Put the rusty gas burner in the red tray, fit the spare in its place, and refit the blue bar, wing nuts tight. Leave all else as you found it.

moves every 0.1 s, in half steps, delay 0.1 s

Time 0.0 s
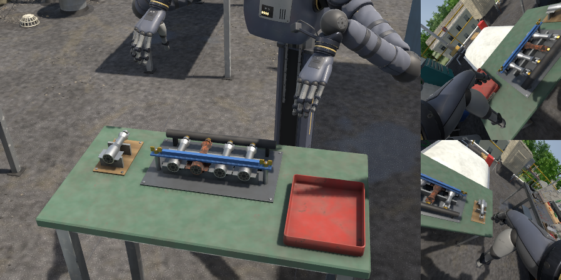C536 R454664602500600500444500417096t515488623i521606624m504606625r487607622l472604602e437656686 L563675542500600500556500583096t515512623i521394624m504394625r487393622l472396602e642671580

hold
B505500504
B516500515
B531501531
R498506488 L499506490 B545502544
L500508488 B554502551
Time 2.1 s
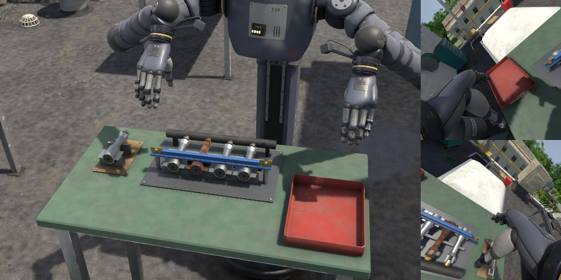C536 R464664540500600500468500405096t515488623i521606624m504606625r487607622l472604602e427656616 L585675510500600500532500595096t515512623i521394624m504394625r487393622l472396602e652671567

hold
Li501500500r500508501l500501501
Li502500500m501500500r500538496l502520507
Lm502500500r502563471l505552498
Li502500500r502553450l507562471
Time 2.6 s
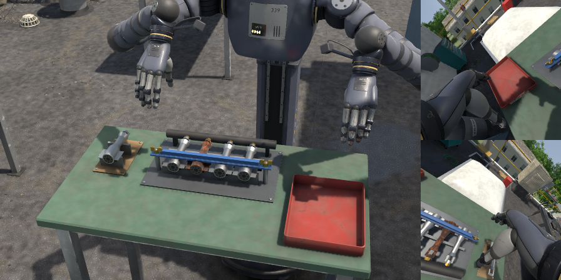C536 R464664540500600500468500405096t515488623i521606624m504606625r487607622l472604602e427656616 L585675510500600500532500595096t515512623i523395624m505394625r487435615l474421609e652671567

Lr502525452l505540452
Lr501504474l502513464
Ll500500483
Lr500500498
Lr500500498l500499497
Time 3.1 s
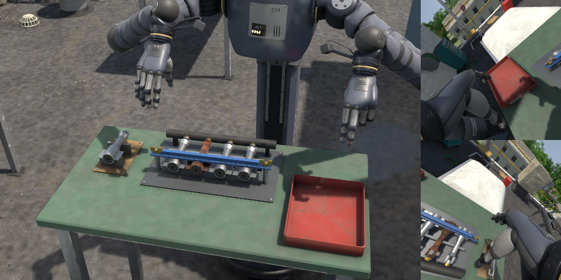C536 R464664540500600500468500405096t515488623i521606624m504606625r487607622l472604602e427656616 L585675510500600500532500595096t515512623i524395624m506394625r490460567l478462561e652671567

Ri501500500r500492501l500499501
Ri502500500m501500500r500462496l502480507
Ri502500500m502500500r502437471l505448498
Rm502500500r502447450l507438471 Ll501500500
Rr502475452l505460452
Rl502487464
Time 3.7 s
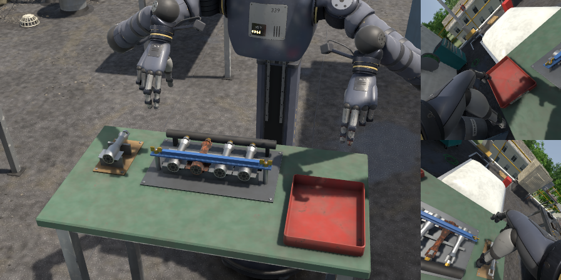C536 R464664540500600500468500405096t515488623i523606624m506606625r489544594l477551599e427656616 L585675510500600500532500595096t515512623i524395624m506394625r490460566l478461560e652671567

Rl500500483
hold
Rr501500498l500501497
R504502499499500496500
R510504501499500492500r500500499
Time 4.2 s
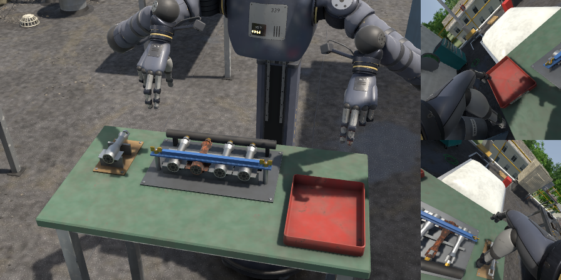C536 R464664540500600500468500405096t515488623i523606624m506606625r490540566l478539560e427657616 L585675510500600500532500595096t515512623i524395624m506394625r490460566l479461560e652671567

R516506500500500486500e497500505
R522508499499500480500l501500500e497504506
R528510500498500474500e495508511
R536510501500502468500e495508511
R543510502501502462500e494508513
